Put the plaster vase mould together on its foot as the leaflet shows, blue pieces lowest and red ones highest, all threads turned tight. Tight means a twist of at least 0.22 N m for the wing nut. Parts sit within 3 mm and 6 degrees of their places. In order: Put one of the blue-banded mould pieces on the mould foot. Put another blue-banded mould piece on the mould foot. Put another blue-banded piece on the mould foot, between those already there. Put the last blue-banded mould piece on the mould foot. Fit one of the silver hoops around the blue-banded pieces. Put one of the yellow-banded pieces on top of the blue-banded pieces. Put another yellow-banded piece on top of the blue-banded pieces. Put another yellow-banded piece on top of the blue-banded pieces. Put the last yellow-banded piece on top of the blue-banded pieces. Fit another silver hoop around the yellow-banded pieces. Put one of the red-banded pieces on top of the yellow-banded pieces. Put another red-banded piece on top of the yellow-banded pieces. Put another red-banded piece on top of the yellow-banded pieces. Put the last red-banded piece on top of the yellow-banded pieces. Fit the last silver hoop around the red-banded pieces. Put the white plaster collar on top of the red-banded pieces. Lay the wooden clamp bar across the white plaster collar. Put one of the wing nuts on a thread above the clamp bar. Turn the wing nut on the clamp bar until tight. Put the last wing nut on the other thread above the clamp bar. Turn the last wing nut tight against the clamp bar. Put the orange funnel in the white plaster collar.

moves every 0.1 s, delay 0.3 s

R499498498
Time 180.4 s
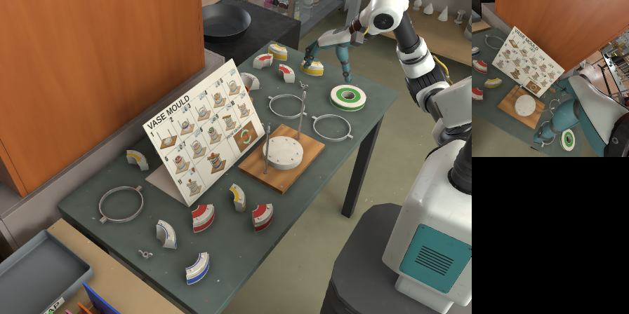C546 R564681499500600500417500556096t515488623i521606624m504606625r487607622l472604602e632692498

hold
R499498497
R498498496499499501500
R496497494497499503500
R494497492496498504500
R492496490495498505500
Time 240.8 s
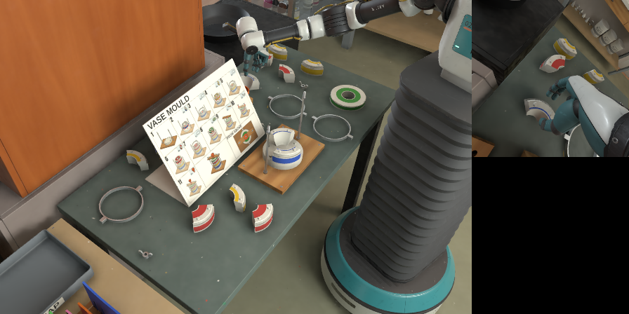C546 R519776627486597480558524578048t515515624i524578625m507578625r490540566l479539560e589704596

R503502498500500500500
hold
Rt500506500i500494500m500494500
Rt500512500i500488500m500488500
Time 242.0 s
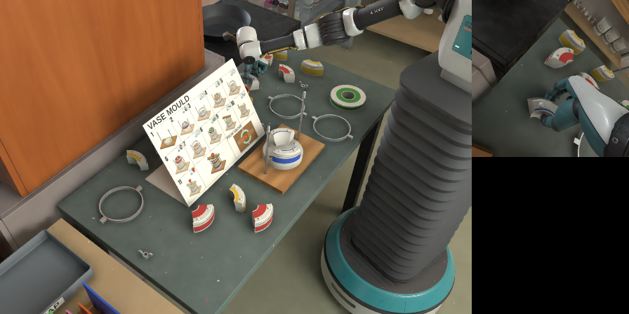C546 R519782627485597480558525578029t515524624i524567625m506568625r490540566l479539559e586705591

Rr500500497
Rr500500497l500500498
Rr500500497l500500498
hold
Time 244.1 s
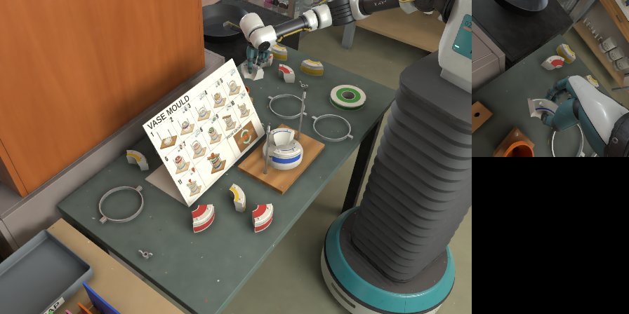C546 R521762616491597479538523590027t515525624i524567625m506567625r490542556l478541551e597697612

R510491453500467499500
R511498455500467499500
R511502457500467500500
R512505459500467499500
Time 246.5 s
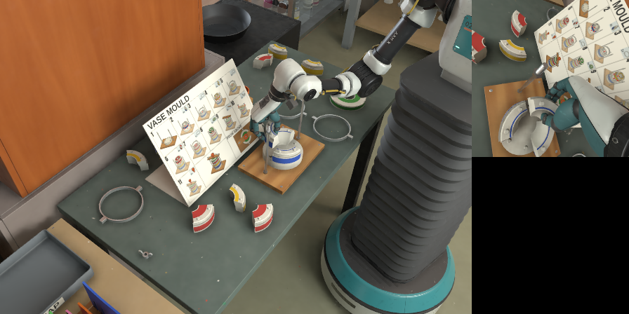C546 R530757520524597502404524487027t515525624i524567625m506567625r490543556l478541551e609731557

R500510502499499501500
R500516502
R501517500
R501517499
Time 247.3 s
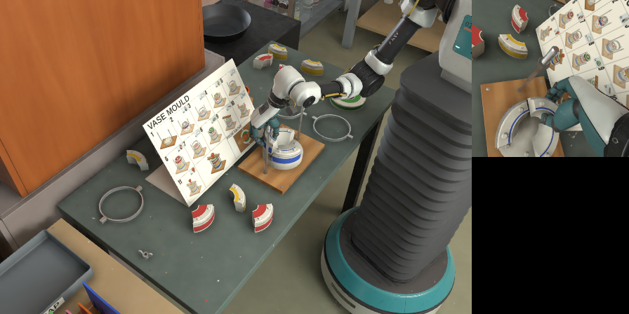C546 R530765520523597501404523486027t515526624i524567625m506567625r490543556l478541551e612732558

R503502500
R502502500
R502503500
R502503500
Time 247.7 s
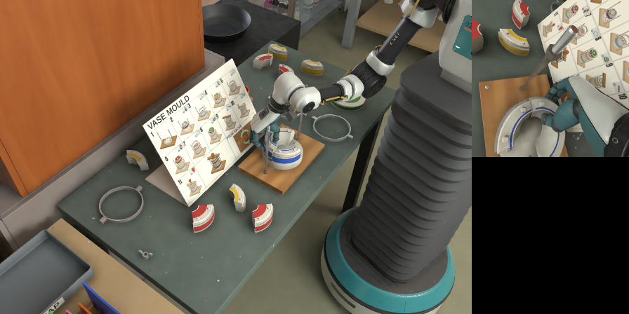C546 R530769520523597501404523486027t515526624i524567625m506567625r490543556l478541551e613732558

R501503500
R501502499
R501501499
hold
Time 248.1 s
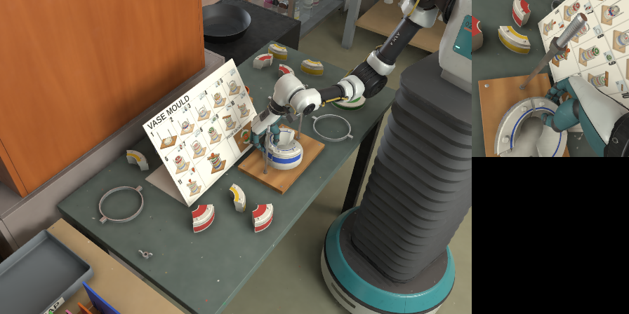C546 R530771520523597501404523486027t515526624i524567625m506567625r490543556l478541551e614733559

hold
Rt501510498i499494499m500496499
Rt500500501i500499500m500499500
Rt500498500i500502500m500502500
Rt500496500i500504500m500504500
Rt500494500i500509500m500508500r500499502l500499502
Rt501494500m500507500r500498506l500499504
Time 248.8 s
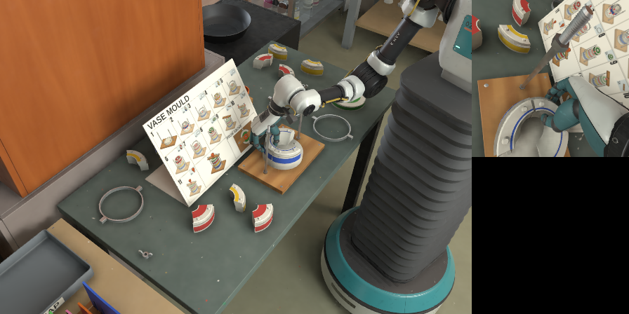C546 R530772520523597501404523486030t514523624i524568626m506568625r490543556l478541551e614733558

Rt501497500i500504500r500499504l500499503
Rm500501500r500499503l501499505
Rr500499505
Rl501499504
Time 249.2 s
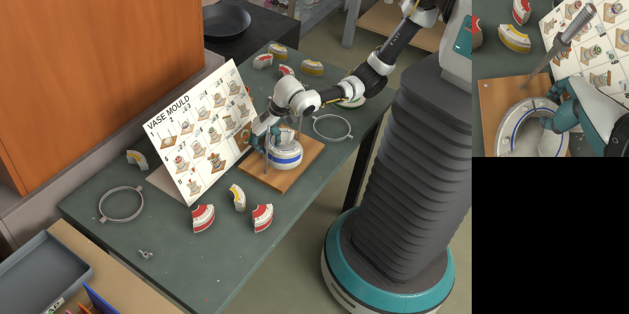C546 R531772520523597501404523486044t515517624i524576626m506576625r490541560l478540554e614733558

Rr500500504l500500502
hold
Rl500500501
hold
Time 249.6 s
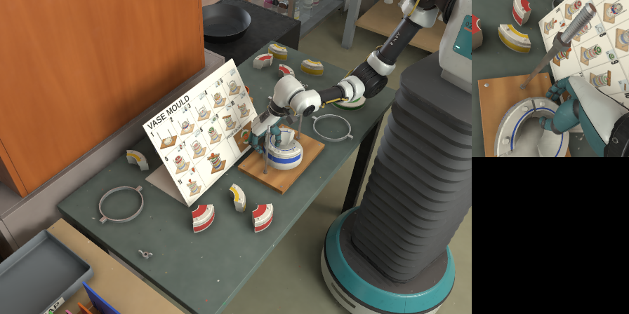C546 R530772520523597501404523486043t515518624i524576626m506576625r490540565l479539559e614733558

hold
R500499500
R500500500
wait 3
R501489500
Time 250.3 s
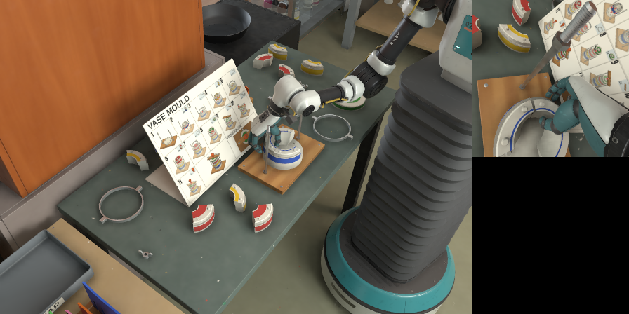C546 R530772520523597501404523486043t515518624i524576626m506576625r490540566l479539560e614733559

R501480500t500499500i500502500m500502500
R500473500
R501474501500499500500
R500474504499496500500
R499476509499492500500
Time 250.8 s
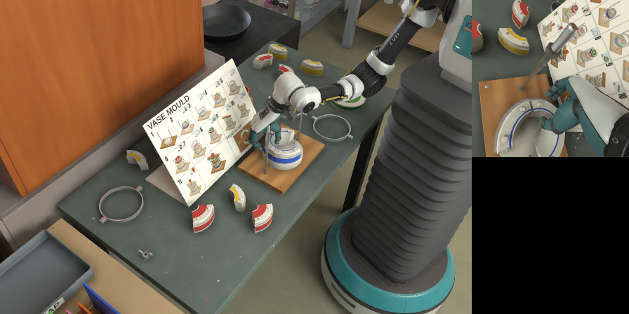C546 R530768520523597501404523486044t515517624i524577626m506577625r490540566l479539560e613732559

R497478518498486500500
R497479524496481499500
R497479527496478499500
R497480527496478499500
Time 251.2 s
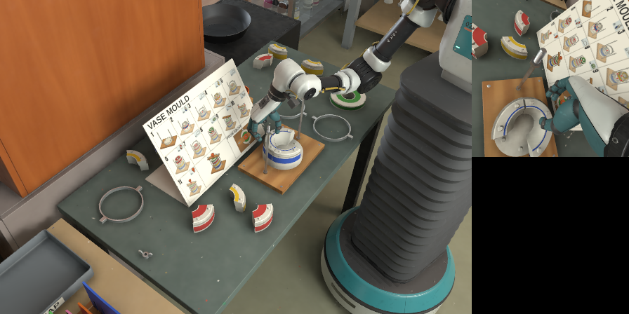C546 R529757524522597502406522476046t515517624i524578626m506578625r490540566l479539560e608730566

R497481526496478499500
R497480525496479498500
R497481522496481498500
R498484519497484498500
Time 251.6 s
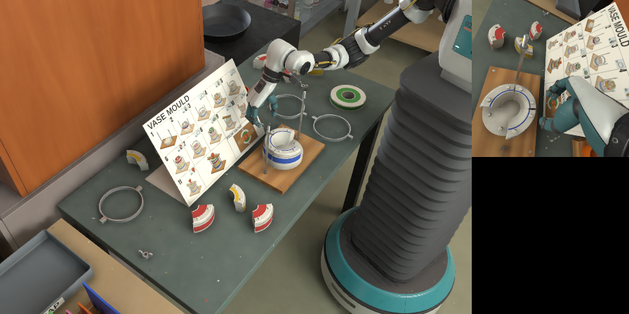C546 R528750535523597504418521447046t515517624i524578626m506578625r490540566l479539560e601719590

R499490511498490499500
R500495504
hold
hold
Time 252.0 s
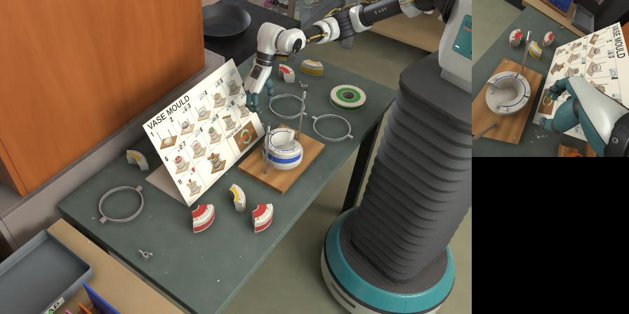C546 R527744543524597505432521429046t515517624i524578626m506578625r490540566l479539560e596705604

hold
hold
B504501502
B511503505
B520505509
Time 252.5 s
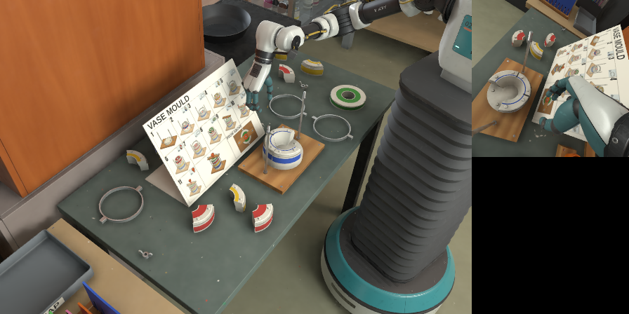C546 R527744543524597505432521429046t515517624i524578626m506578625r490540566l479539560e596705604

B529507512
B536508516
B541510518
B545511520
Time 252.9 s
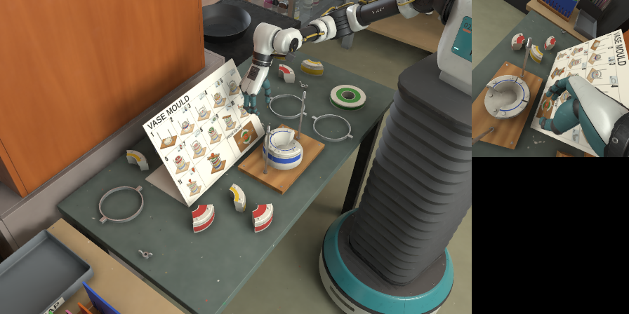C546 R522744535524597505434520428046t515517624i524578626m506578625r490540566l479539560e589705595

B548512521
B548512522
B548512522
B546512521
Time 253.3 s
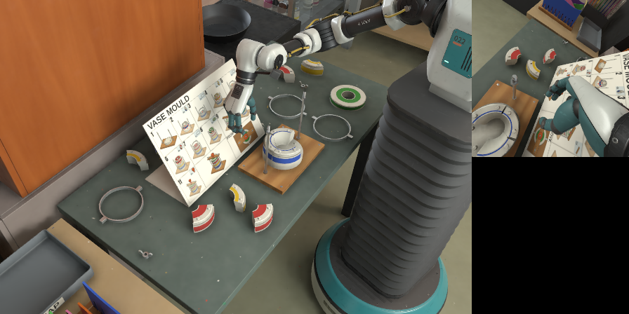C546 R509744511523597507438520424046t515517624i524578626m506578625r490540566l479539560e573705577

B543511519
B538510517
B532508514
B524506511
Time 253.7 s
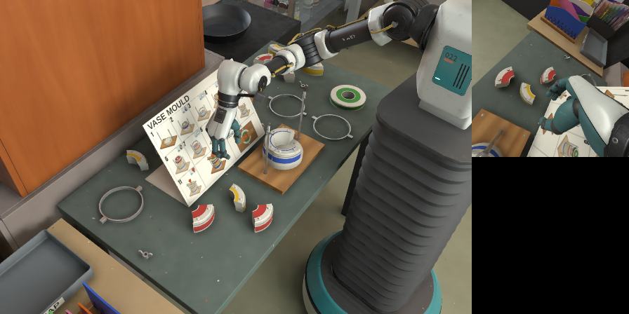C546 R498744485523597509443521421046t515517624i524578626m506578625r490540566l479539560e558705555

B516503507
B508501503
B505500502
B508498504
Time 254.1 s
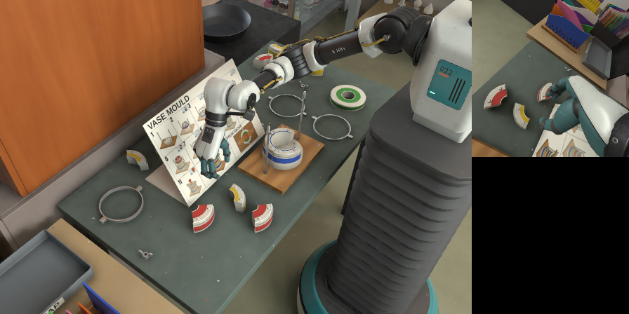C546 R492745470523597510446521419046t515517624i524578626m506578625r490540566l479539560e550704543

B517497508
B526496511
B534495514
B539494517
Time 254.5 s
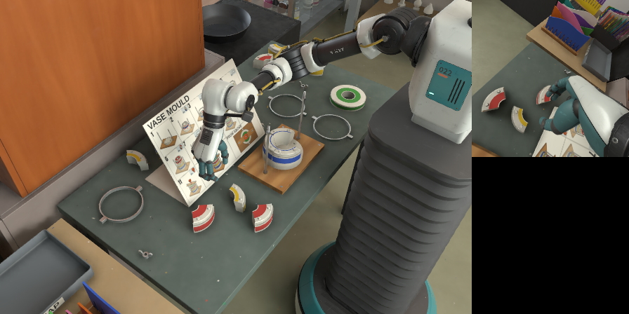C546 R490744468522597509447520418046t515517624i524578626m506578625r490540566l479539560e546705539

B544493519
B547493521
B549492521
B548493521
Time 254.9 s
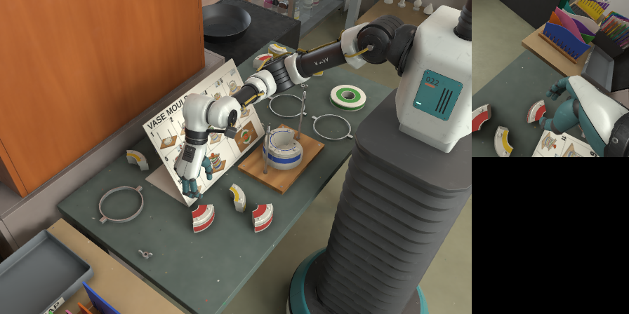C546 R478744449522597511451520416046t515517624i524578626m506578625r490540566l479539560e531705524

B548493521
B545493520
B541493518
B535495515
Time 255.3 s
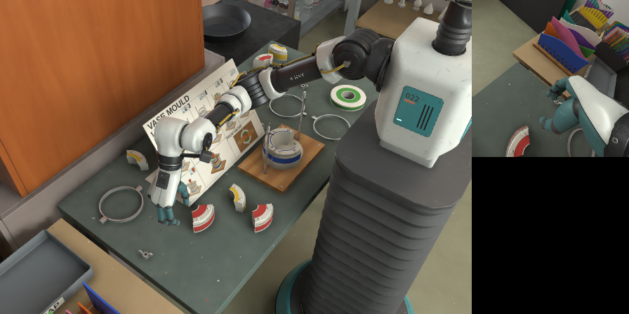C546 R465744430522597512455521413046t515517624i524578626m506578625r490540566l479539560e517705510

B529496513
B521497510
B513498506
hold
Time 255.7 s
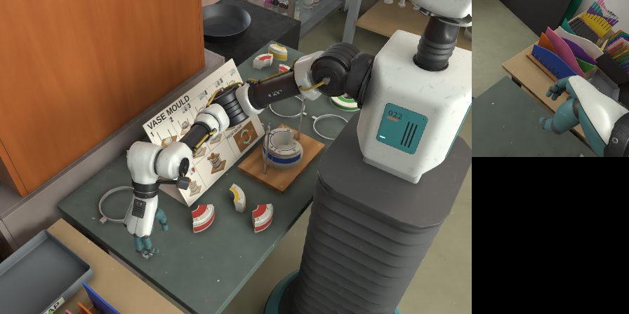C546 R454745408521597513460521411046t515517624i524578626m506578625r490540566l479539560e499705489

hold
hold
hold
hold
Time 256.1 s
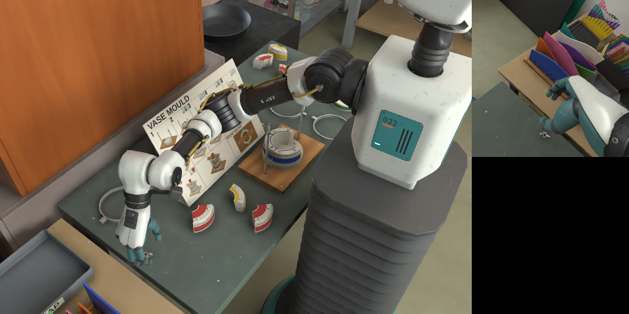C546 R452744404521597513461521410046t515517624i524578626m506578625r490540566l479539560e496704486

hold
hold
hold
hold
